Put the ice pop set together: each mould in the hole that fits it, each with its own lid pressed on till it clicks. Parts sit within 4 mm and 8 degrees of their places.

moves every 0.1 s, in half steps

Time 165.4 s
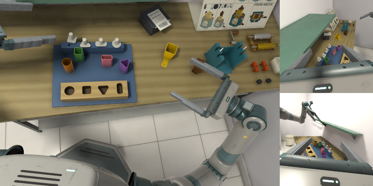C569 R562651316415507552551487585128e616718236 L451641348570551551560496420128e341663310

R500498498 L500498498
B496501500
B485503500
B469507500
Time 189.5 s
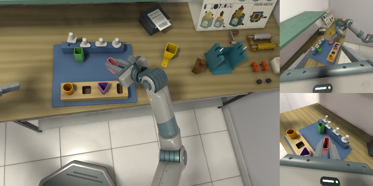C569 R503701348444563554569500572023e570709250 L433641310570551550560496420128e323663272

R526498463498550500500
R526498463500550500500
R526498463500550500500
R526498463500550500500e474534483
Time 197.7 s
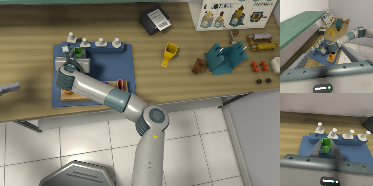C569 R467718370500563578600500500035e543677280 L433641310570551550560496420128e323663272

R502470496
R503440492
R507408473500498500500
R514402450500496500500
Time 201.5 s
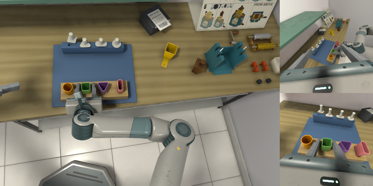C569 R478716328492563578599500511052e568683269 L433641310570551550560496420128e323663272

R502496498
hold
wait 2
R502470496
R502444496
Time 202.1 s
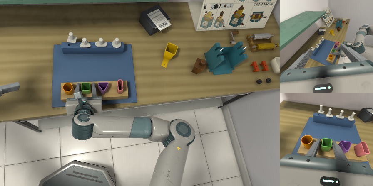C569 R478716328492563578599500510052e568682269 L433641310570551550560496420128e323663272

R498420518500502500500
R494422549500504500495
R488436588500510500500e464448534
R485456612500512500494e448454536
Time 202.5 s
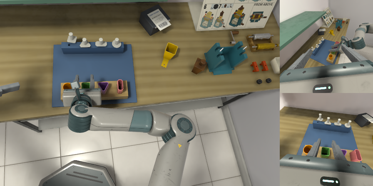C569 R477704334493563578600500508047e565675273 L433641310570551550560496420128e323663272

R482472627502516500500e438464535
R483482633502516500497
R483492635502516500500
R487500630502514500500
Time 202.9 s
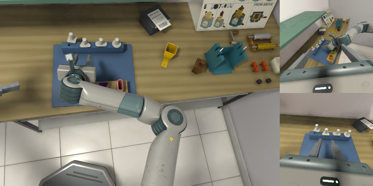C569 R474700353500563578600500500040e554669279 L433641310570551550560496420128e323663272

R491510610502512500500
R495516581
R499514546
R500508520
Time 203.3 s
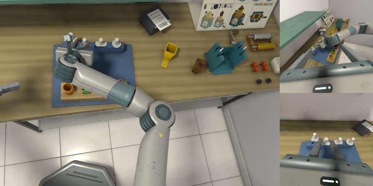C569 R472702372505563578600500494040e545668282 L433641310570551550560496420128e323663272

hold
hold
hold
hold
R503510510
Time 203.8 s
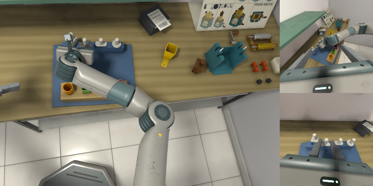C569 R472703373505562578600500494040e545669282 L433641310570551550560496420128e323663272

R503524522
R504538534
R502542538
R504536534
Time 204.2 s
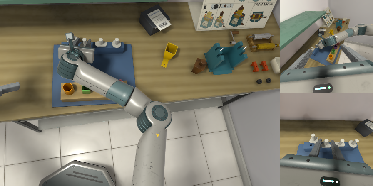C569 R472707377505562578600500494040e542671282 L433641310570551550560496420128e323663272

R505526524
R503514512
R502504504
hold
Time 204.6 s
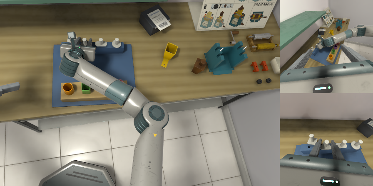C569 R473712381505562578600500494040e541673282 L433641310570551550560496420128e323663272

R502496498500500502469
hold
hold
R502498498
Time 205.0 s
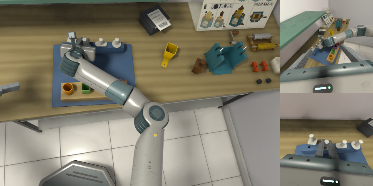C569 R473712381504562578600501494017e541673282 L433641310570551550560496420128e323663272

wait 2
R502472498
R502442498
R502404498
R501388492500496500500e512434513
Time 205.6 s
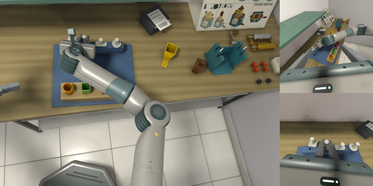C569 R473705382504562578600501494017e541669282 L433641310570551550560496420128e323663272

R509390475502486498500
R517410456500474500500
R527440437500464500500
R532462426500456500500
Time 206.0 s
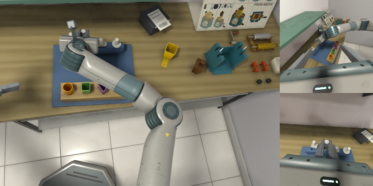C569 R475689376496562578600500506017e551660282 L433641310570551550560496420128e323663272

R533478420500454500500
R533486418500452500500
R533490416498452500500
R533492416498452500500
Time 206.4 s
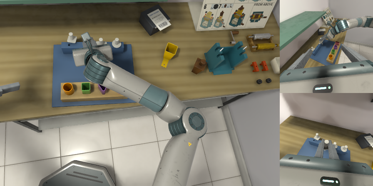C569 R480686363476562575595499531017e571660274 L433641310570551550560496420128e323663272

R532492414498452500500e602492440
R532494414500452502500e597488436
R532492414500452502500
R534492414500452500500
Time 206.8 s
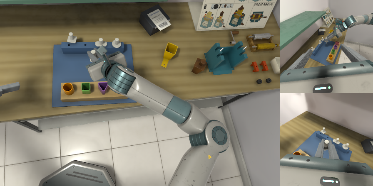C569 R485685351459562567585499553017e588658264 L433641310570551550560496420128e323663272

R534492414498452500500
R534494414498452500500
R534504412498454500500
R535518415500458502500
